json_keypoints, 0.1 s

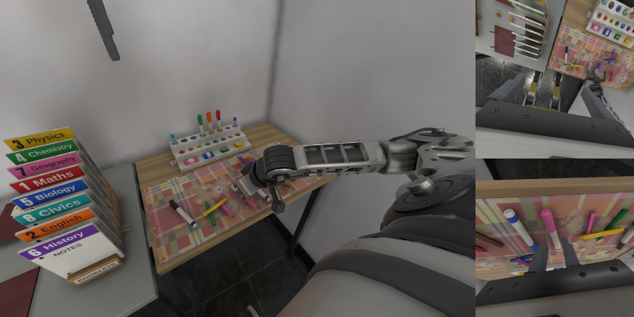R 387 -270 36, 49 5 -87, -11 99 0, 28. L 432 -11 420, 0 0 -100, 0 -100 0, 110. Base. Head -36 40. Camera 109 -49 459, 62 -45 -64, -58 -81 0
{"right": {"points": [327.7, -276.3, 140.1, 389.3, -293.8, 35.8, 383.8, -246.3, 35.6]}, "left": {"points": [432.4, -10.9, 539.6, 432.5, -76.0, 419.6, 432.4, 54.0, 419.6]}, "base": [0.0, 0.0, 0.000], "head": [-0.621, 0.698]}

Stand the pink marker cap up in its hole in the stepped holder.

{"right": {"points": [327.9, -275.6, 125.2, 389.6, -293.7, 20.9, 383.9, -244.8, 20.7]}, "left": {"points": [432.5, -11.0, 539.6, 432.6, -76.0, 419.6, 432.6, 54.0, 419.6]}, "base": [-0.2, 0.0, 0.000], "head": [-0.622, 0.696]}
